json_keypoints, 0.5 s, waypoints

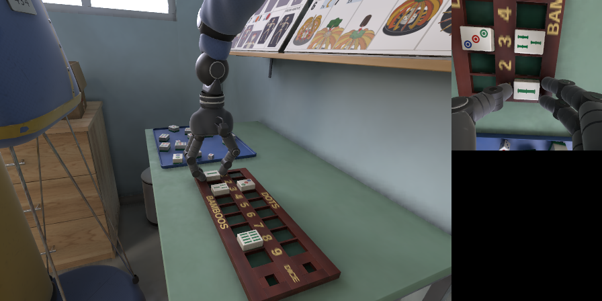R 524 -112 839, 1 0 -100, -100 -8 -1, 42, tips 0 -33 177, 15 31 178, -15 31 178. Camera 406 -655 1141, 25 88 -40, 96 -26 3
{"arm": {"points": [522.9, -112.6, 958.8, 554.8, -110.1, 839.0, 492.9, -114.8, 838.5], "thumb": [0.0, -33.3, 176.6], "index": [15.2, 31.3, 178.1], "middle": [-15.2, 31.3, 178.1]}}

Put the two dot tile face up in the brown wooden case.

{"arm": {"points": [523.2, -112.9, 962.6, 559.4, -110.0, 842.9, 488.9, -115.4, 842.3], "thumb": [0.0, -37.3, 176.6], "index": [15.2, 36.2, 178.1], "middle": [-15.2, 36.1, 178.1]}}
